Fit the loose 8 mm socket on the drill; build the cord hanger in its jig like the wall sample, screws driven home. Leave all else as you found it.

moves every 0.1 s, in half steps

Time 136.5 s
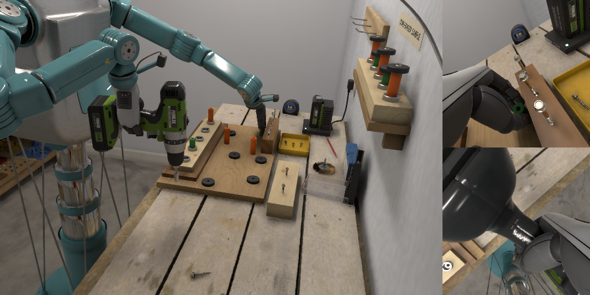C527 R452601480509568573491574433000t515558609i521544588m505537578e396568416 L544651599520598498487500401016t515469624i521438626m504438625e469577604

L499500502t501489496i500507497m501502498
Lt501485495i500510497m500505498
L499494502500504500500
L496484502500514500500i499510497m500504499
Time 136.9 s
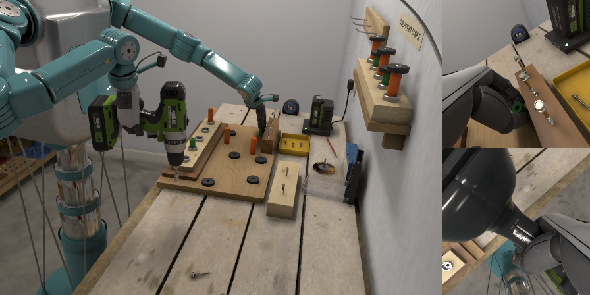C527 R452601480509568573491574433000t515558609i521544588m505537578e396568416 L544651599520598497487500401012t515466623i521438625m504438624e469577605

L487476500500526500500t502489497e497482573
L473468498500540500500
L458468494500552500500
L444474490499560502500
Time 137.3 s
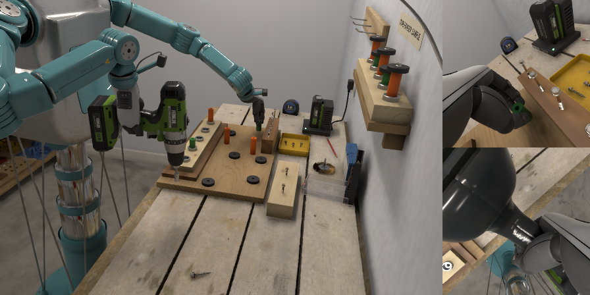C527 R452601480509567573491574433000t515558609i521544588m505537578e396568416 L539644598519598493460501408012t515466624i521439625m504438625e467573623

L435482488499562502500
L432486485499564502500
L432488485499564502500e462474578
L432488485499564502500e463470570
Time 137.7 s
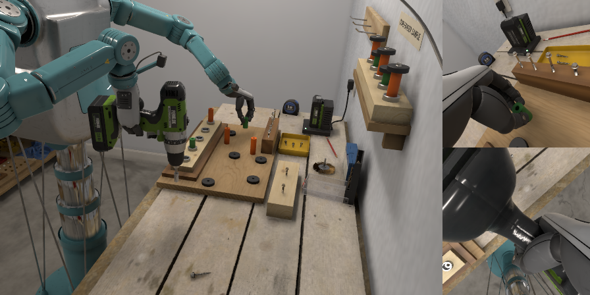C527 R452601480509567573491574433000t515558609i521544588m505537578e396568416 L525641595513598485424500435012t515466624i521439625m504438625e460568642

L435488485497564500500e461470563
L435488485497564500500
L433488487500564500500
L432490485500564500500
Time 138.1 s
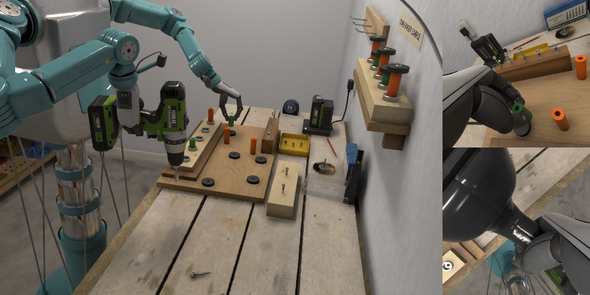C527 R452601480509568573491574433000t515558609i521544588m505537578e396568416 L511639591505598480403500477012t515466624i521439625m504438625e451563654

L435488485499564502500
L435488485499564502500
L439488486500562500500
L443490487500556500500
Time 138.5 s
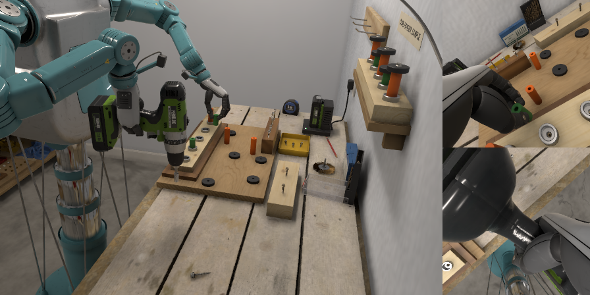C527 R452601480509567573491574433000t515558609i521544588m505537578e396568416 L499637588497598480402500518012t515466624i521440625m504438625e444558662

L454490490499546502500
L465494492499534502500
L480496496500520500500
hold
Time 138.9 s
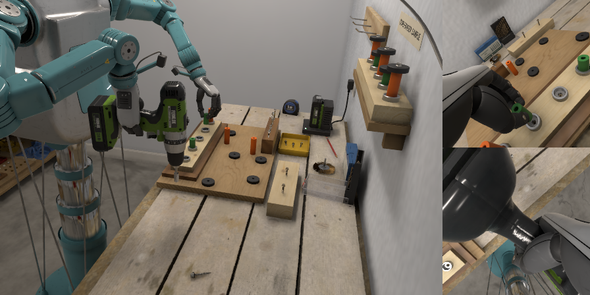C527 R452601480509568573491574433000t515558609i521544588m505537578e396568416 L489635586491598482412500547012t515466624i521440625m504438625e441555664

hold
L499500502499500502500
Lt502488496m500505498
hold
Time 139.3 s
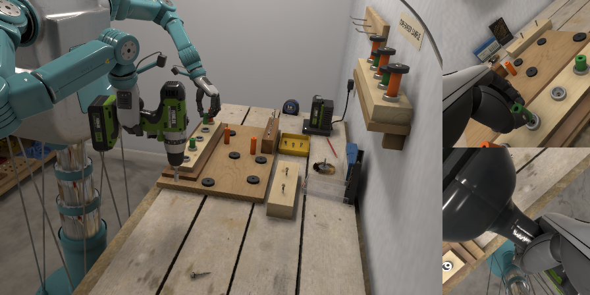C527 R452601480509568573491574433000t515558609i521544588m505537578e396568416 L489635586490598482412500548012t515466624i521440625m504438625e441555664

L499502502501500498500
L497508497509500492500
L494514492516500484500
L495516493511500486500e512514489
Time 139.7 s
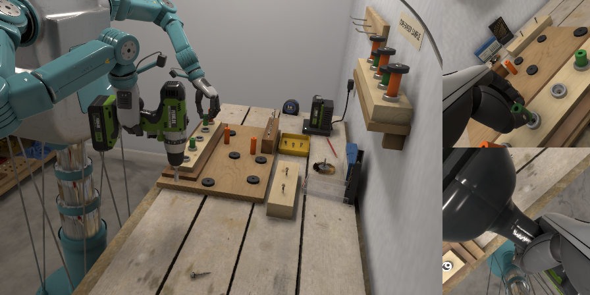C527 R452601480509568573491574433000t515558609i521544588m505537578e396568416 L489636586494599486412501548012t516466624i521440625m504439624e442557663

L497516497e509506492
L499518502
L499518502t500488496m501504498
L499518502
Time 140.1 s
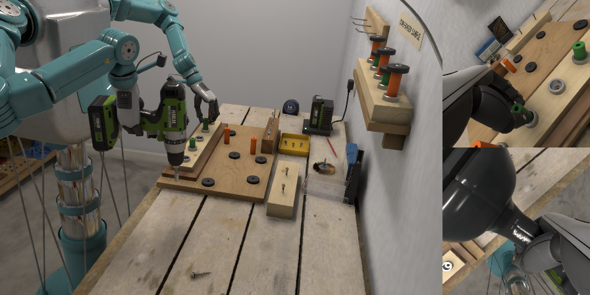C527 R452601480509568573491574433000t515558609i521544588m505537578e396568416 L489640585498599489412504548011t516466624i521440625m504439624e443558662

L499516502
hold
hold
hold
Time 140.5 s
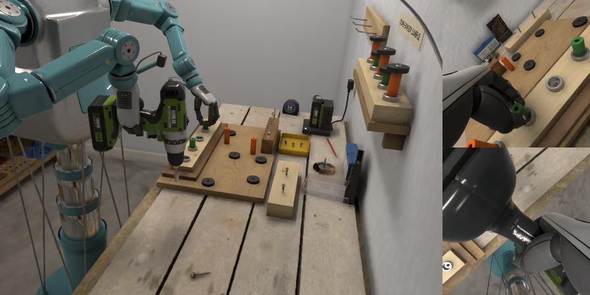C527 R452601480509568573491574433000t515558609i521544588m505537578e396568416 L489642585498599489412503548012t515466624i521440625m504438624e444559661

Lt500491498i500506498m500504499
Lt500497499i500502499m500501499
Lt500501500i500499500m500499500
Lt500501500i500498500
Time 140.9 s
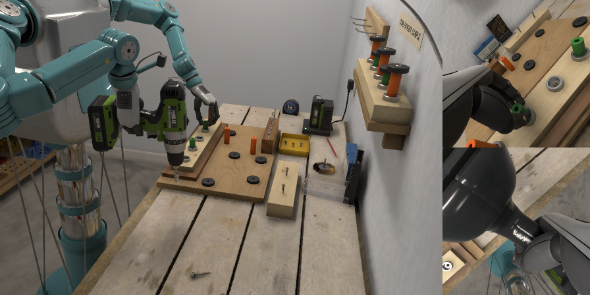C527 R452601480509568573491574433000t515558609i521544588m505537578e396568416 L489642585498599489412503548014t515467624i521439625m504438624e444559661

Lt500501500i500498500m500498500
Lt500502500i500498500m500497500
Lt500506500i500494500m500494500
Lt500508500i500493500m500493500
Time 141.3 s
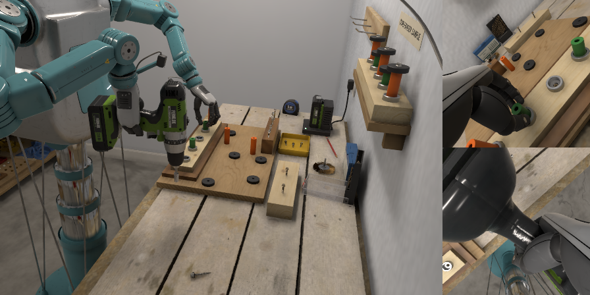C527 R452601480509568573491574433000t515558609i521544588m505537578e396568416 L489642585498599489412503548023t515471624i521434625m504433625e444559661

Li500494500m500496500
Lt500504500
Lm500499501
L500490500501500498500
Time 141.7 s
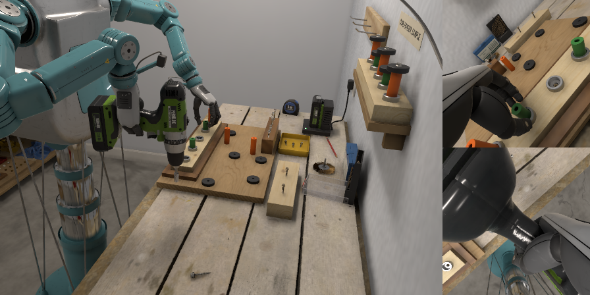C527 R452601480509568573491574433000t515558609i521544588m505537578e396568416 L489642585498599489412503548031t515476624i521430625m504430625e444559661

L501478498503502500500
L512464495506506499500
L526456490507508498500
L549458481507510498500
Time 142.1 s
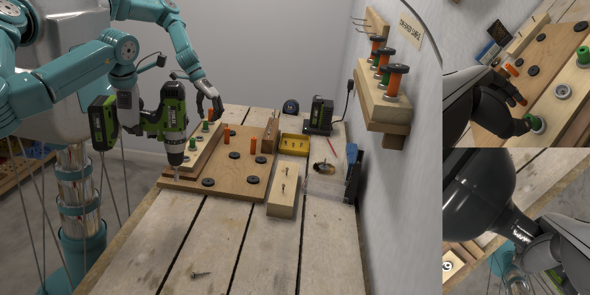C527 R451601480509568573491574433000t515558609i521544588m505537578e396568416 L492636584499600493414502551032t515476624i521430625m504429625e445557661

L567470475507510498500
L568482473510510498500
L557490477508508496500
L541494485504506498500e531490471
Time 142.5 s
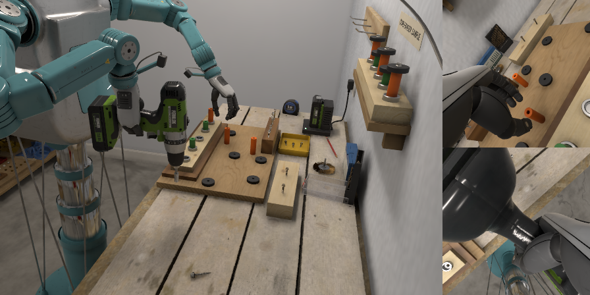C527 R452601480509568573491574433000t515558609i521544588m505537578e396568416 L505632579500600499418500557032t515476624i521430625m504429625e454555654

L528496492503504500500
hold
L503498500
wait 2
L499500502
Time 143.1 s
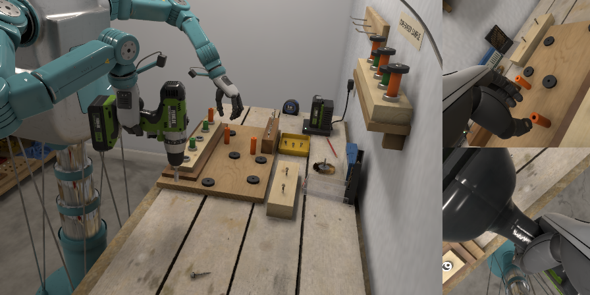C527 R452601480509568573491574433000t515558609i521544588m505537578e396568416 L509631578500600500419500558032t515476624i521430625m504429625e457554651

L499504502
L499512502
L499524502
L499536502
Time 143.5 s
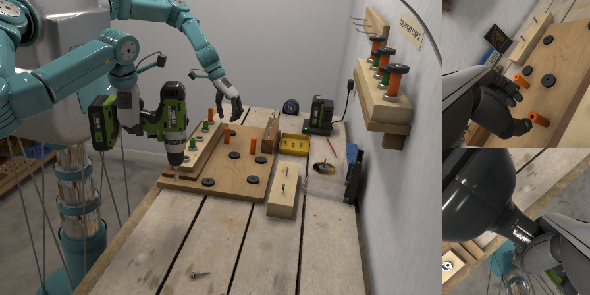C527 R452601480509568573491574433000t515558609i521544588m505537578e396568416 L509634578500600500419500558032t515476624i521430625m504429625e457555651

L500544500
L498546499
L499540502
L499528502
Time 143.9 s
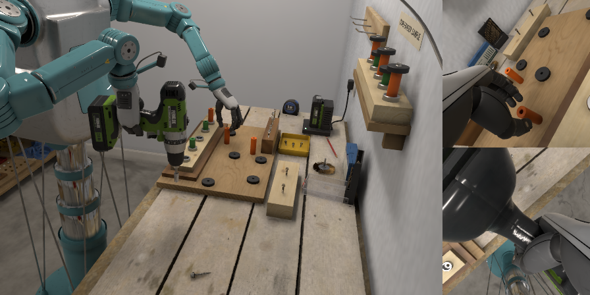C527 R452601480509568573491574433000t515558609i521544588m505537578e396568416 L509642578499600500419500558032t515476624i521430625m504429625e458560648

L499516502
hold
hold
hold
Lt500495501i500504501m500506500
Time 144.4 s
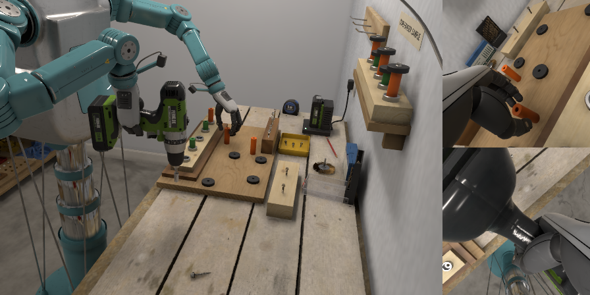C527 R452601480509568573491574433000t515558609i521544588m505537578e396568416 L509645578500600500419500558032t515476624i521430625m504429625e458561648

Lt500490501i500510501m500512500
Lt500489500i500512500m500513500
Lt500497499i500503499m500502499
Lt501492498i499505498m500502499
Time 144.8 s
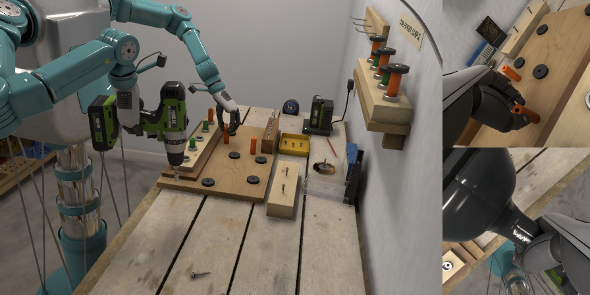C527 R452601480509568573491574433000t515558609i521544588m505537578e396568416 L509645578500600500419500558015t515469625i521439626m504439626e458561648

Lt501486495i499508497m500504497
Lt501484495i499510497m501506498
Lt500491497i500506498m501504498
L497494500500506500500
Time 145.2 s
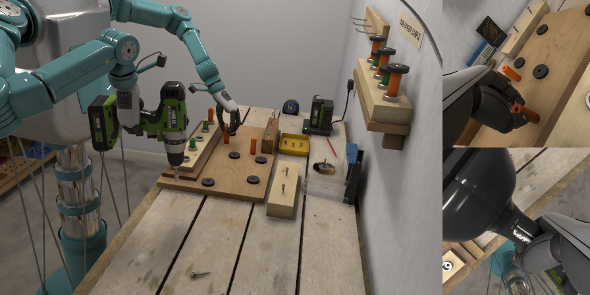C527 R452601480509568573491574433000t515558609i521544588m505537578e396568416 L509645578500600500419500558012t515466624i521440625m504439625e458561648

L497484500500514500500
L488474495500528500500
L475464490500542500500e506452505
L460460483500554500500e510442500
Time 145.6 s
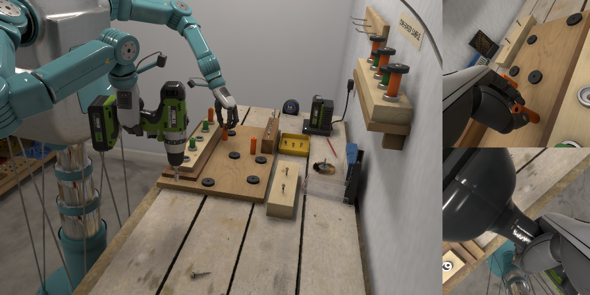C527 R452601480509568573491574433000t515558609i521544588m505537578e396568416 L507641577500600500428500570012t515467624i521440625m504439625e459555649

L448462478500562500500t501489497i499506498m500505499
L441470474500566500500t501487496i499507497m500505498
L439474473500566500500t501486496i499508497m500506498e500486503
L438476475500564500500
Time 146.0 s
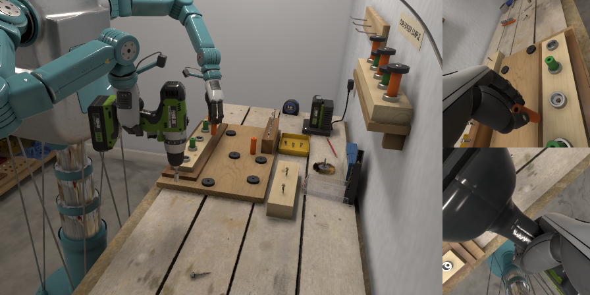C527 R452601480509568573491574433000t515558609i521544588m505537578e396568416 L495633572501600500470500596012t515466624i521440625m504439625e460547648

L439478476499562502500
L452480479499550502500
L466488485500536500500
L479494491500522500500t500489496i500507498m500505498
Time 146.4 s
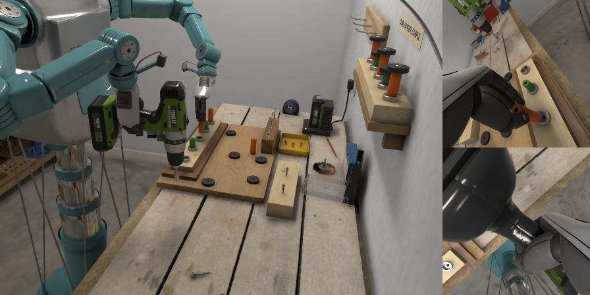C527 R452601480509568573491574433000t515558609i521544588m505537578e396568416 L485629567501600500506500600012t515466624i521440625m504439625e460549648

L490498497t500491497i500505499m500504498
hold
hold
L497506503498500499500
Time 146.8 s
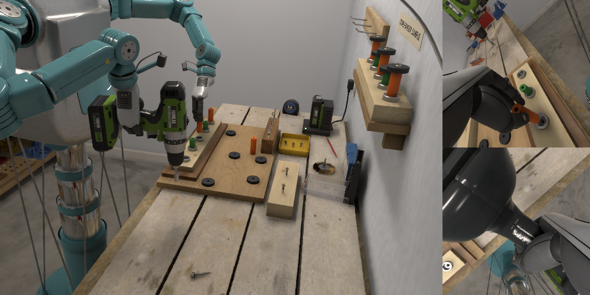C527 R452601480509568573491574433000t515558609i521544588m505537578e396568416 L484629567500600500510500599012t515466624i521440625m504439625e460549648

L496514505497500495500
L497518503
L496520502
L499520502
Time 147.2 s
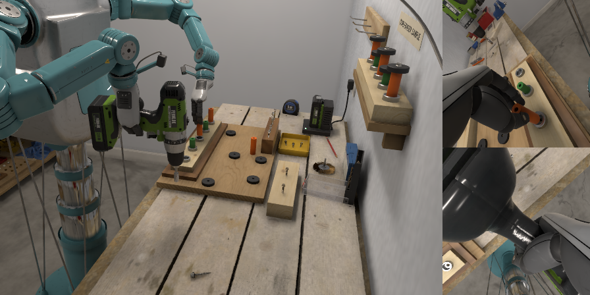C527 R452601480509568573491574433000t515558609i521544588m505537578e396568416 L484633567502600498510501599012t515466624i521440625m504439625e460551648

L499518502
L500516500
L500514500
L499508502
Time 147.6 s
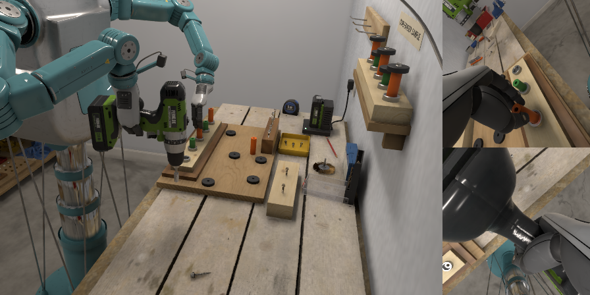C527 R452601480509568573491574433000t515558609i521544588m505537578e396568416 L484636567502600498510501599012t515466624i521440625m504439625e460553647

L499504502
hold
hold
hold
Lt500496499i500503499m500502499
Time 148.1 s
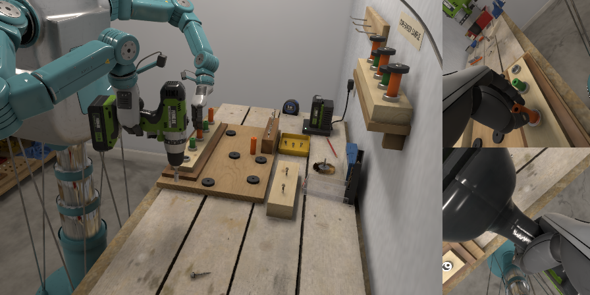C527 R452601480509568573491574433000t515558609i521544588m505537578e396568416 L484637567502600498510501599012t515466624i521440625m504439625e460553647

Lt499500500i500501500m500501500
Lt500501500i500499500m500499500
Lt500501500i500498500m500498500
Lt500502500i500497500m500497500
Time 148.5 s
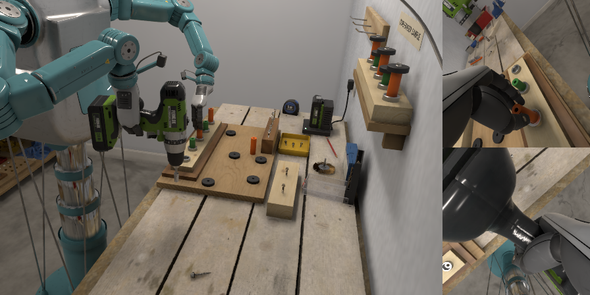C527 R452601480509568573491574433000t515558609i521544588m505537578e396568416 L484637567502600498510501599016t515469624i521438625m504437625e460553647

Lt500502500i500497500m500497500
Lt500507500i500492500m500493500
Lt500507500
hold
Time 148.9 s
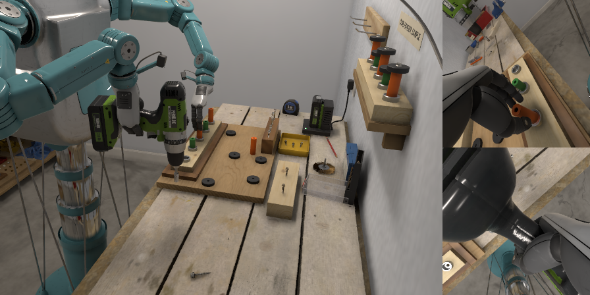C527 R452601480509568573491574433000t515558609i521544588m505537578e396568416 L484637567502600498510501599030t515475624i521431625m503430625e460553647

hold
hold
Lm501499500
L499492502500498500500
L500480500
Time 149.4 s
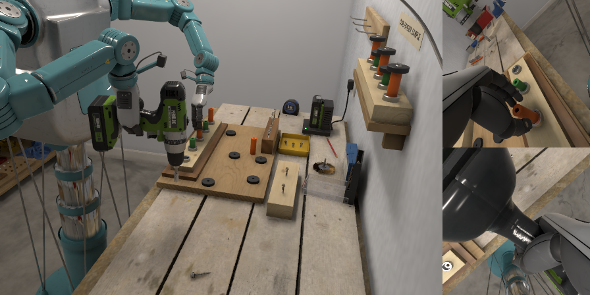C527 R452601480509568573491574433000t515558609i521544588m505537578e396568416 L484636567502600499510501600032t515476624i521430625m504429625e460553647

L513466497500494500500e502476501
L534458494500492500500
L559464491502490501500
L580482488502488501500
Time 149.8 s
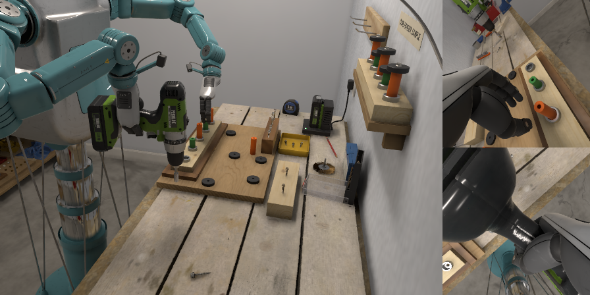C527 R451601480509568573491574433000t515558609i521544588m505537578e396568416 L493628565502600499504501600032t515476624i521430625m504429625e462549646

L594498484500486500500
L596506484499486502500e532516446
L598506485500486500500
L598506485500484500500
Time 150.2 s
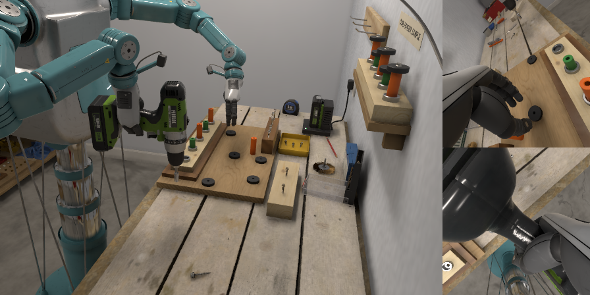C527 R452601480509568573491574433000t515558609i521544588m505537578e396568416 L513630562501600499494501600032t515476624i521430625m504429625e468553635

L592508485502486501500
L583506488502488501500
L564504491501490498500
L545504496500492497500
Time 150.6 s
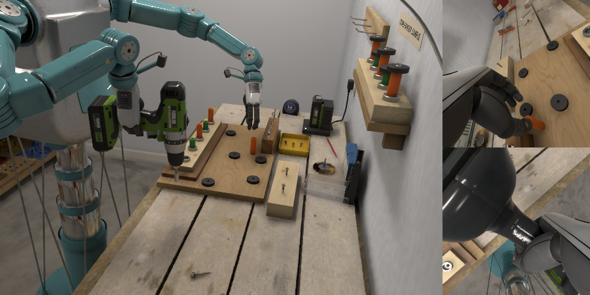C527 R452601480509568573491574433000t515558609i521544588m505537578e396568416 L529631559499600500485500599032t515476624i521430625m504429625e473558621

L525502498
L510500500
hold
hold
L499506502
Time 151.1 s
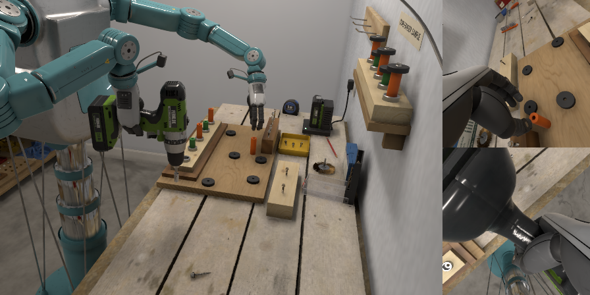C527 R452601480509568573491574433000t515558609i521544588m505537578e396568416 L531631559500600500484500599032t515476624i521430625m504429625e473560618

L499516502
L500530500
L502540501
L500544500
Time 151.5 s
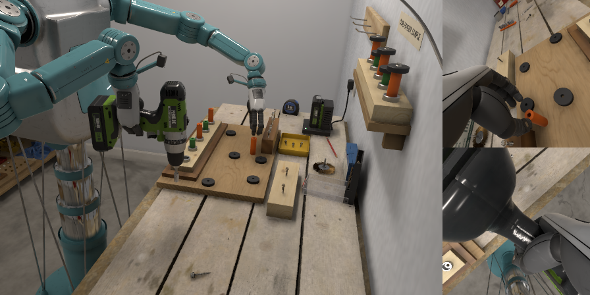C527 R452601480509568573491574433000t515558609i521544588m505537578e396568416 L532637559500600500484500599032t515476624i521430625m504429625e473563615

L499544502e499522476
L499534502
L499522502
hold
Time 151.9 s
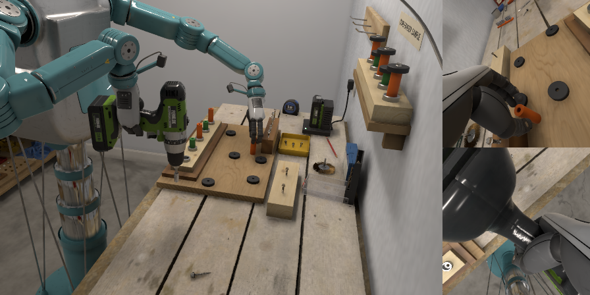C527 R452601480509568573491574433000t515558609i521544588m505537578e396568416 L532644559500600500484500599032t515476624i521430625m504429625e472567611

L499504502
hold
hold
hold
Lt500495500i500505500m500505500
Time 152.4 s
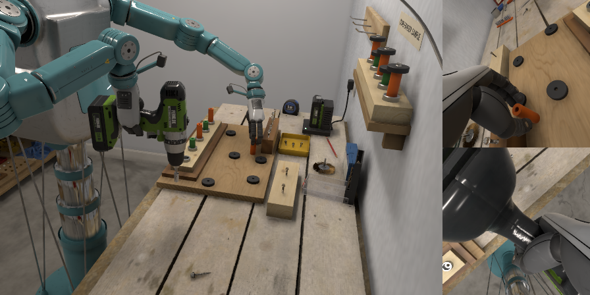C527 R452601480509568573491574433000t515558609i521544588m505537578e396568416 L532645559500600500484500599032t515476624i521430625m504429625e472568611

Lt500489500i500511500m500511500
Lt500489500i500512500m500512500
Lt501499500i500501500m500501500
Lt501495499i499503499m500501499
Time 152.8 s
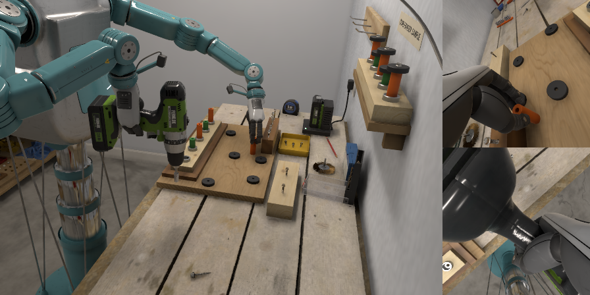C527 R452601480509568573491574433000t515558609i521544588m505537578e396568416 L532645559500600500484500599016t515469624i521438626m504437626e472568611

Lt501489496i499506497m500502498
Lt501484495i499510497m500506498
Lt500491497i500506498m500504499
L497492500
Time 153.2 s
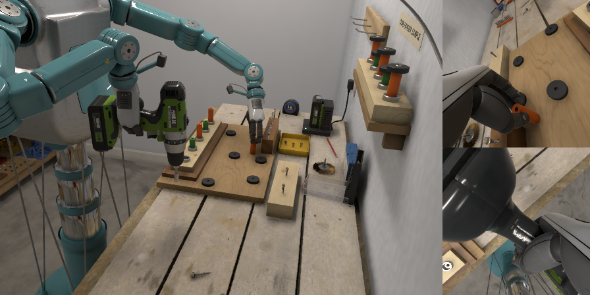C527 R452601480509568573491574433000t515558609i521544588m505537578e396568416 L532645559500600500484500599012t515466623i521439625m504438625e472568611

L494480498i500506498
L482468490500502500500
L458462478500504500500
L434464467500504500500
